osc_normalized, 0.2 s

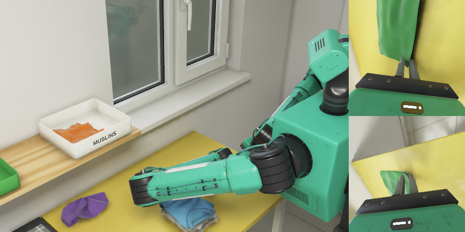R 491 -178 802, 47 1 -88, -88 0 -47, 13. L 489 69 801, 47 0 -88, -88 1 -47, 13. Base. Camera -458 1077 1907, 65 -58 -49, -67 -75 0

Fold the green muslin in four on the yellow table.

[0.001, -0.005, 0.000, 0.000, 0.000, 0.000, 0.17, 0.001, -0.005, 0.000, 0.001, 0.006, 0.000, 0.17, 0.002, -0.001, 0.001]
